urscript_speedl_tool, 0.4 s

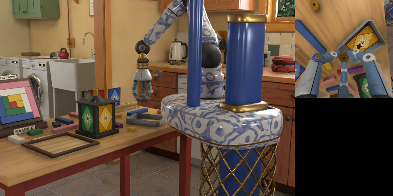R -23 334 1736, 0 100 -2, -15 -2 -99, 20, tips 0 -17 146, 16 9 146, -16 9 146. Base. Camera 441, 0 19 98, 100 0 0

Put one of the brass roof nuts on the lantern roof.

speedl(in_tool([-0.094, 0.211, -0.124, 0.03, 0.00, -1.55]), a=5)
rq_move(246)
set_thumb([0.000, 0.000, 0.000])
set_index([0.000, 0.000, 0.000])
set_middle([0.000, 0.000, 0.000])
set_base([0.000, 0.000, 0.000])
